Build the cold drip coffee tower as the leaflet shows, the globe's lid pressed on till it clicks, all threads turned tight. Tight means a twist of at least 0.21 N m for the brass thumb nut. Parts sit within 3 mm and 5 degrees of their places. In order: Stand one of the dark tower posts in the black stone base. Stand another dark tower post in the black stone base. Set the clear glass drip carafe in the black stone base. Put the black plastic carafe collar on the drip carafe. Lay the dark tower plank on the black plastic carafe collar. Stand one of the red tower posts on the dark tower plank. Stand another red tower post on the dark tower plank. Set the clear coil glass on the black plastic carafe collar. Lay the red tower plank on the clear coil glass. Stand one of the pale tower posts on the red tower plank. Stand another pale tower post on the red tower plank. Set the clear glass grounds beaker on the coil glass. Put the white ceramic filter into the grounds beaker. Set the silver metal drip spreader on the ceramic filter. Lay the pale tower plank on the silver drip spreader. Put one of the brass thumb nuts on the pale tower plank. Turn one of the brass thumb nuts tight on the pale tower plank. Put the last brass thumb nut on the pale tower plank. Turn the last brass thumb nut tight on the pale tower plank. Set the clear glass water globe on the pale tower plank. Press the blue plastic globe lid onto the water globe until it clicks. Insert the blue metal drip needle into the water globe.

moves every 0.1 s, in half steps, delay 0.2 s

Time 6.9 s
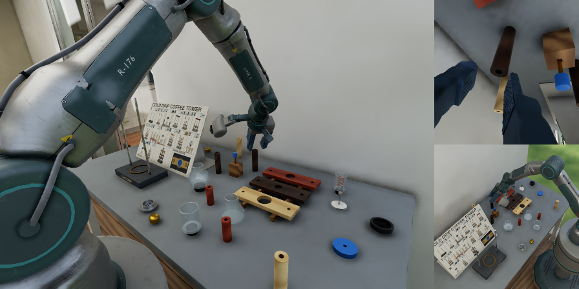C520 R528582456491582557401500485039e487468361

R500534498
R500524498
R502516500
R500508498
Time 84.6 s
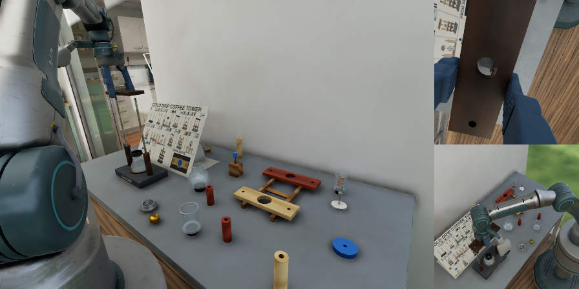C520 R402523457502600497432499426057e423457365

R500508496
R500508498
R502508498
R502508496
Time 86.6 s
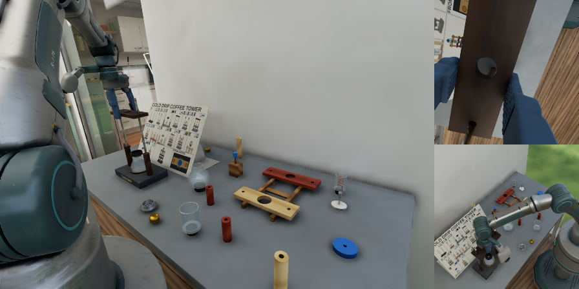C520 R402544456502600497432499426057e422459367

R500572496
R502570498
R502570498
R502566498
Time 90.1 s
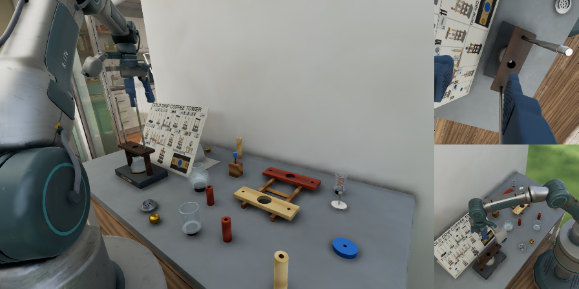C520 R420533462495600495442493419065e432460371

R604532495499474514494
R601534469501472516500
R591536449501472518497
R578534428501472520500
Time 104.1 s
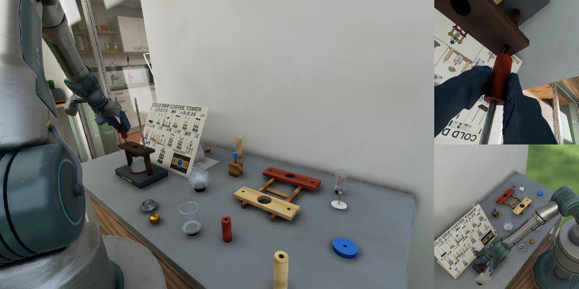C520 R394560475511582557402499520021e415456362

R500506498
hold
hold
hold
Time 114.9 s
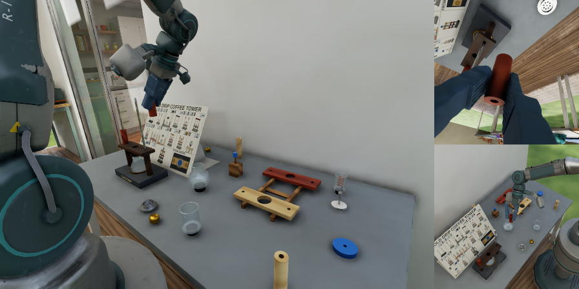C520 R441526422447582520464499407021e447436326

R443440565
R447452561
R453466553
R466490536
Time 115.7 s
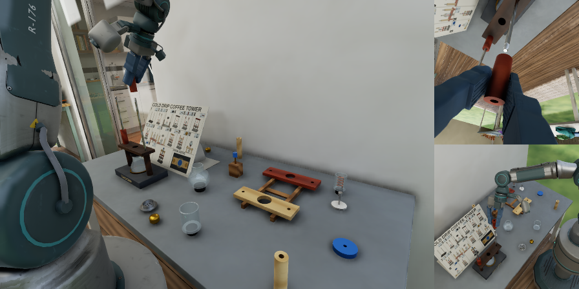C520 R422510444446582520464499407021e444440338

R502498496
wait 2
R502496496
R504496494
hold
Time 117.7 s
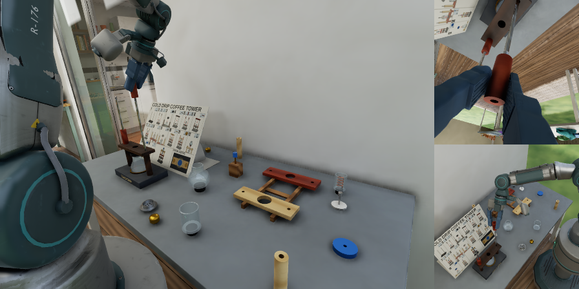C520 R422515444446582520464499407021e444440339

R502508498
R502508498
R500508496
R500508496
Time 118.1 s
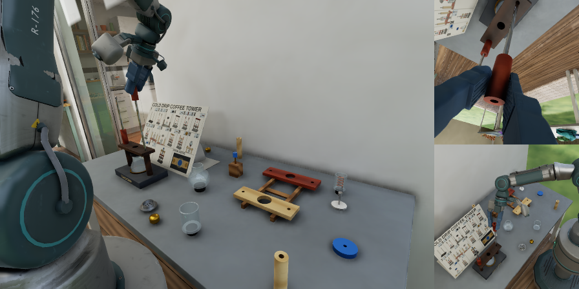C520 R422517444446582520464500407021e444440340

R500506496
R500496498
hold
hold
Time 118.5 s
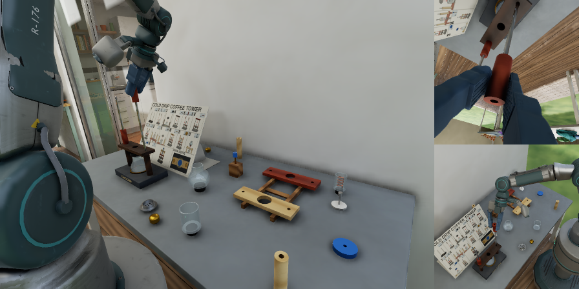C520 R422518444446582521464500407021e444440340

hold
hold
R502498496
hold
R502496496
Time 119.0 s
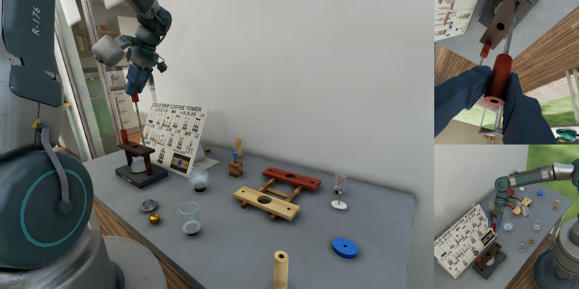C520 R422518444446582520464499407021e444440340

R502492496
hold
R502496496
R500502496
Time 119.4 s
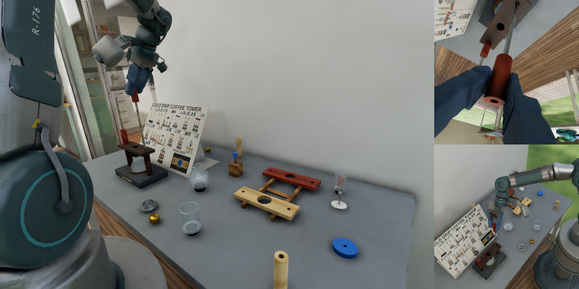C520 R422518444446582520464499407021e444440340

R500506496
R500506496
R500498498500500500500
R502498496
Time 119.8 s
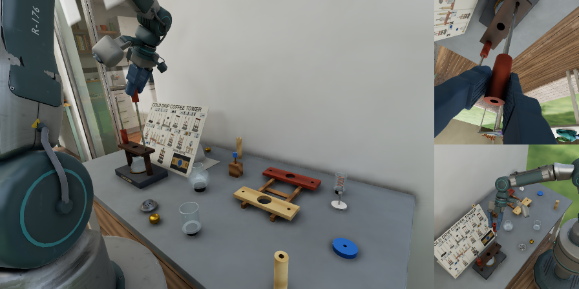C520 R422518444446582521464500407021e444440340

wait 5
R502496496
R502494496
hold
R500496494
R500502494
R500496496
R502496496
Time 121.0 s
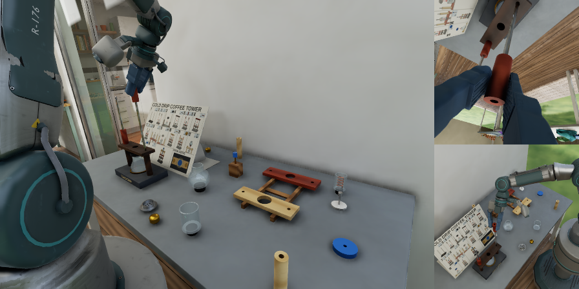C520 R422518444446582521464500407021e444440339

hold
hold
hold
hold
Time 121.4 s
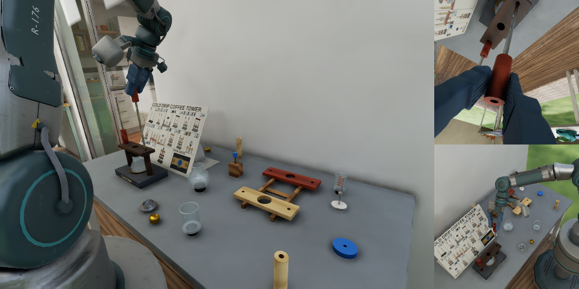C520 R422518444446581521464500407021e444440339

hold
R502496494
R502494494
hold
hold
R502496496
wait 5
R500496494
R500494492
hold
R500496496500500500500
R502496494
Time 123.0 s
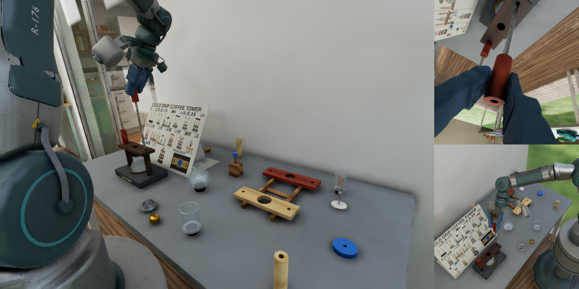C520 R422518444446582521464500407021e444440339

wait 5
R502494492498500500500
R502492492496500498500
hold
hold
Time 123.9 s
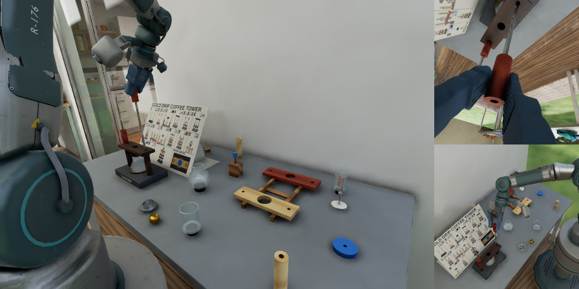C520 R422518444446581521464500407021e444440339

R500498494500500500500
hold
hold
hold
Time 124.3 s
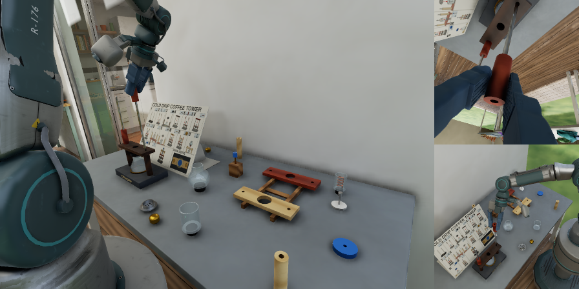C520 R422518444447582521464500407021e444440339

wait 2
R502486492
R502474492
R502464492
R500466494
R500476496
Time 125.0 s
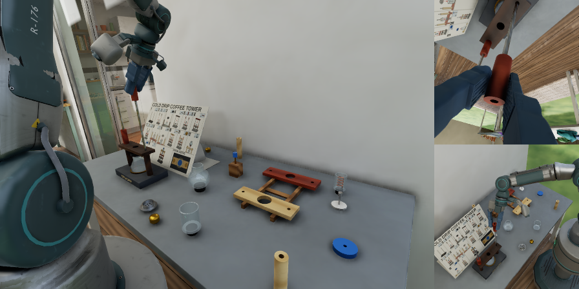C520 R422516444447582521464500407021e444440338

hold
hold
hold
hold
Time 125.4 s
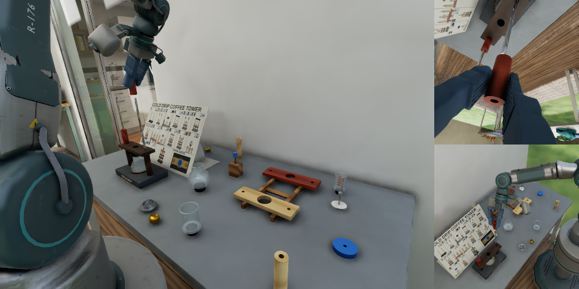C520 R422512443447582520464499407021e443439338

R500500500
R500504502500500498500
R500508502
R502508500500500498500
R502508498
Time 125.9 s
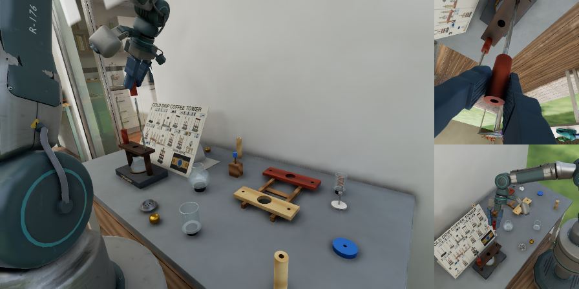C520 R422513444447583520464500407021e443440339

R502508496
R500508496
R500508498
R500506498
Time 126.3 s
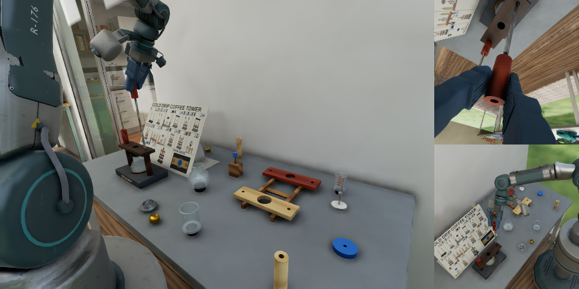C520 R422515444448583520464500407021e443440339

R502508496
R502508496
R502508496
R500508498
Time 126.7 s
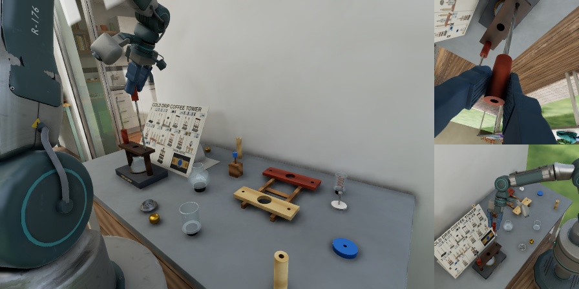C520 R422517444448583520464500407021e443440340

R500508498
hold
hold
hold
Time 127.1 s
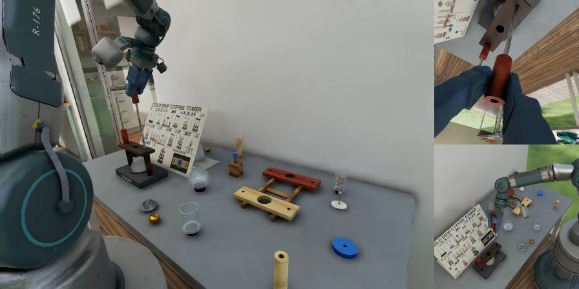C520 R422520444448583520464500407021e444440340

R502514496
R502532496
R500552496
R500562496
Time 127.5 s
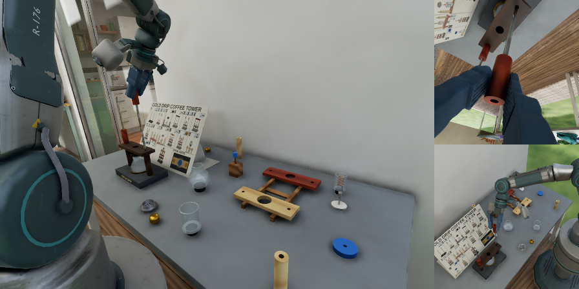C520 R422522444448583520464500407021e444441341

R500568496
R502568496
R502568496
R500568496
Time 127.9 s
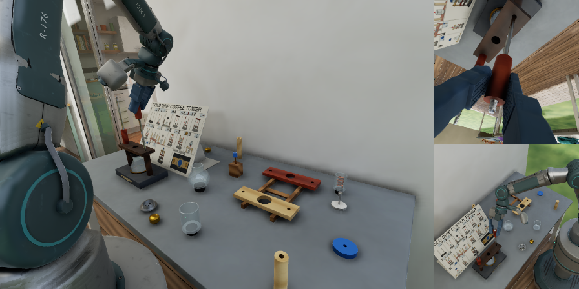C520 R422535444448583520464500407021e444442344

R500568496
R500568496
R500568496
R500564496
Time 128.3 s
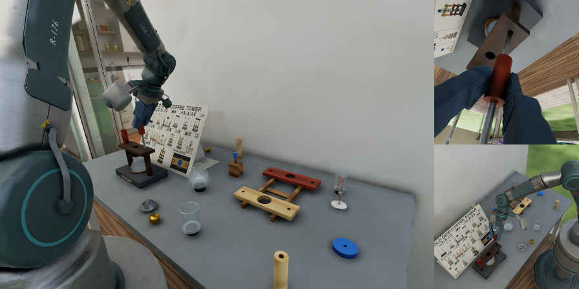C520 R422550444448583520464500407021e445445350

R500550496
R500534494
R500520494
R500512494
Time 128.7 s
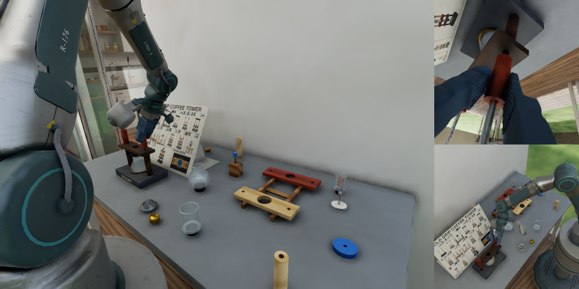C520 R422562445448583520464500407021e446449356

hold
R500500494
hold
hold
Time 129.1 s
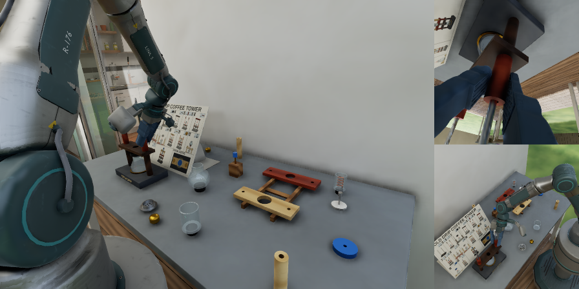C520 R422565445448583521463500407021e446450358

R500498494498498500507
R500498494498498500515
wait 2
R500496498
hold
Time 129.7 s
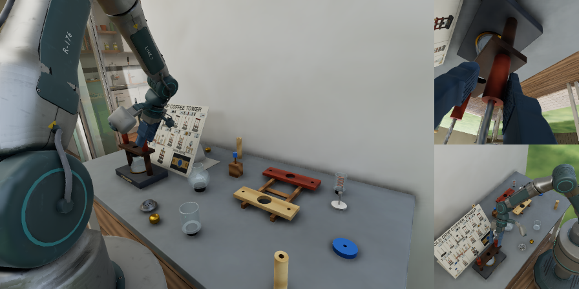C520 R422565444448583520464500407036e446451358

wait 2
R512480491
R525464485
R549448477
R571448472500500498500
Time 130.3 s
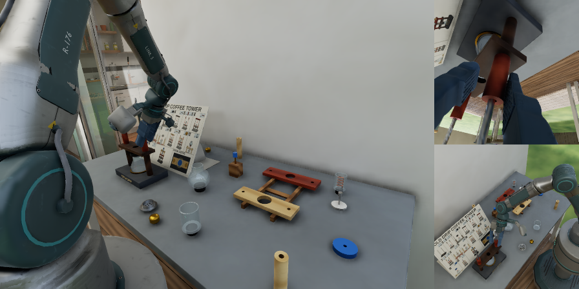C520 R422564444448583519464499407036e446450358

R593464469498502494500
R604488466498500492503
R610508468495500490503
R614518468495500488500
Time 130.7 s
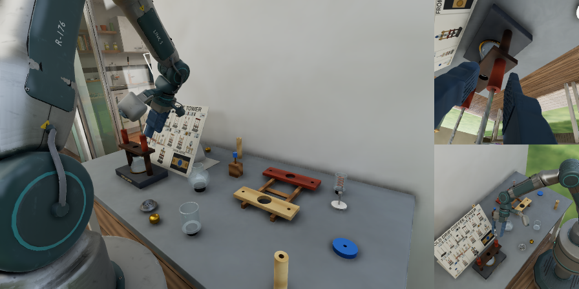C520 R436555439449584520464500407036e450446350

R614524468495500488500
R614526468495500486500
R615526470493500486500
R615524470493500486500
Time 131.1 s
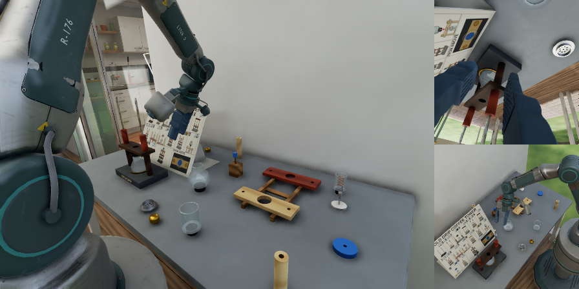C520 R459558432455588517464500407039e458447349

R615524470495500486503
R615524470495500486500
R614526468495500486500
R615526470495500486500
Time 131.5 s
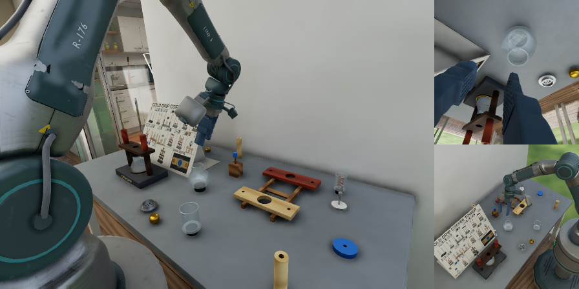C520 R483563427462592514464499407042e467450350

R615524470495500486500
R615524470495500486500
R615524470495500486503
R613524470495500486500
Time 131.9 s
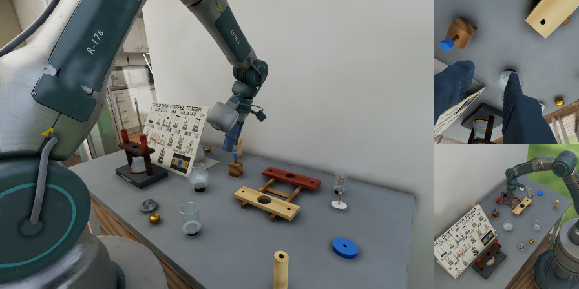C520 R506569420470595511464500407042e477454350

R613524472495500486500
R615524472495500486500
R615526472495500486500
R613524470495500486500
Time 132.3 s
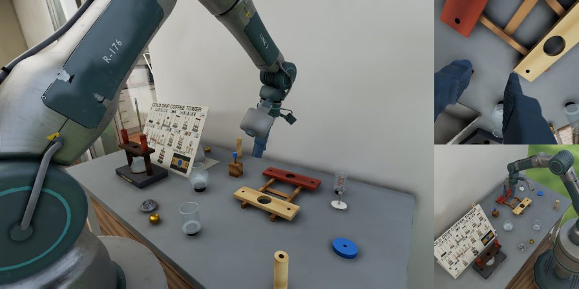C520 R530574414478597508464499407045e487460351

R613524470495500486500
R615524472495500486503
R615526472495500486500
R613524472495500486504
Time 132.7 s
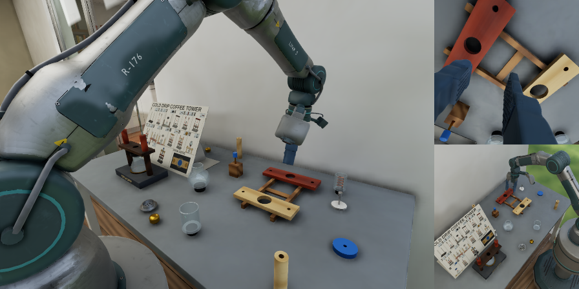C520 R554579408486599505464499407045e498469351

R609522472497500486500
R601520475497500486500
R579516480497500488500
R553512487498500492500
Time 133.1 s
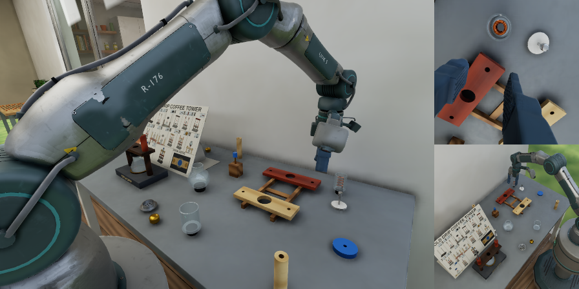C520 R577584402494600502464499407049e509481351

R526504495
R508500500
hold
R496498500500500498500
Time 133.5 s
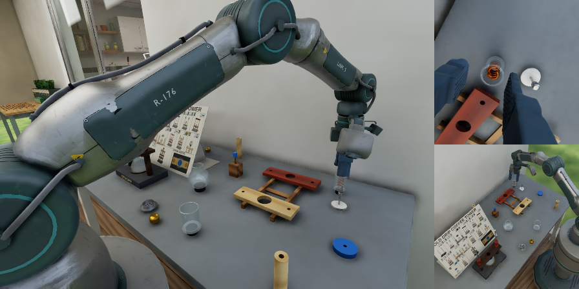C520 R590587399499600500463499407049e515489350

hold
hold
hold
hold
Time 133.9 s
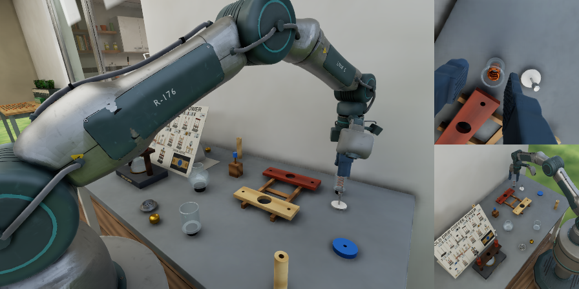C520 R590587399500600500463500407049e515489350

R496496500
R494496502
hold
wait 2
R498512498
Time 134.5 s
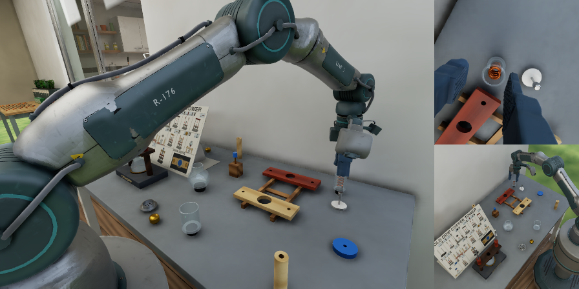C520 R590587399500600500463500407049e515489351

R498528498
R496540498
R496538500
R498528502
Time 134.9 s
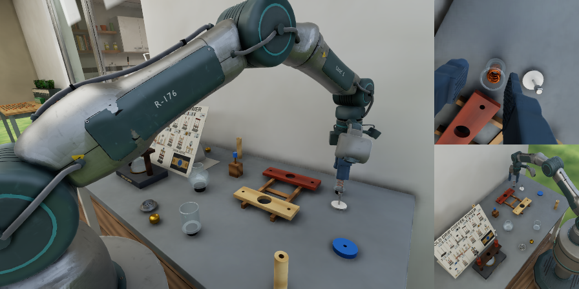C520 R590591399500600500463500407049e515490351

R498518502
R498508500
R498502500
hold
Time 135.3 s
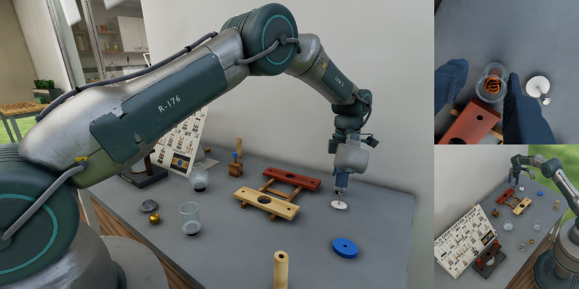C520 R590597400500600500463500407049e516493352

R498496500500498500479
hold
hold
hold
hold
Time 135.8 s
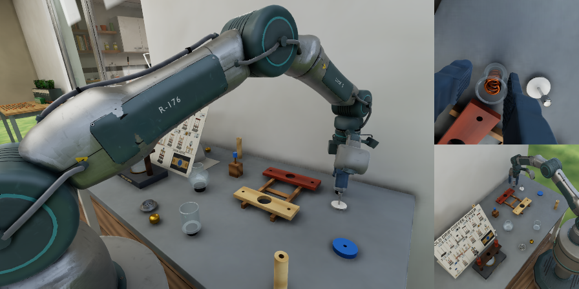C520 R590597400499600500464500407035e517494352

hold
R498496498500500498494
hold
R496490500
R496480500
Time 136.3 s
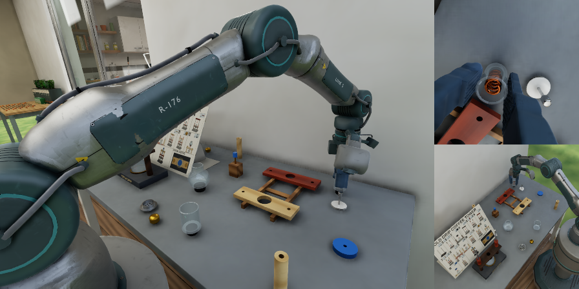C520 R590597400500600500464500407033e517494352

R498464500
R498452498
R498452498
R498460498
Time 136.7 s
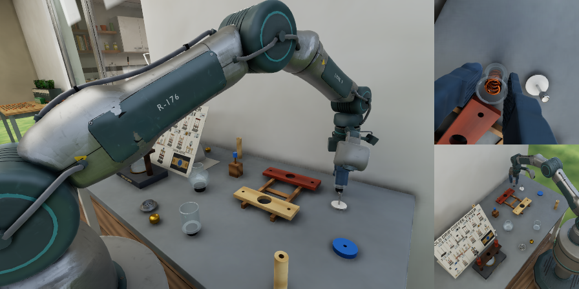C520 R590594400500600500464500407032e516492352

R498474500
R498486500
hold
hold
